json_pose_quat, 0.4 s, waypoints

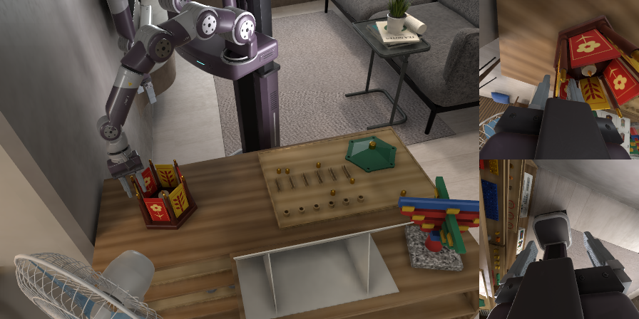R 329 -117 170, 0 0 -100, 0 -100 0, 94. L 600 292 139, 6 25 -97, -97 25 1, 36. Base. Camera 769 1152 996, -40 -60 -70, -77 63 -10
{"right": {"position": [0.329, -0.117, 0.170], "rotation": [0.002, 1.000, 0.000, 0.001], "gripper": 0.094}, "left": {"position": [0.600, 0.292, 0.139], "rotation": [0.100, -0.608, 0.783, 0.081], "gripper": 0.036}, "base": [0.000, 0.000, 0.000]}

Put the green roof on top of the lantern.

{"right": {"rotation": [0.003, 1.000, 0.000, 0.001]}, "left": {"position": [0.600, 0.292, 0.144], "rotation": [0.101, -0.609, 0.783, 0.081]}}
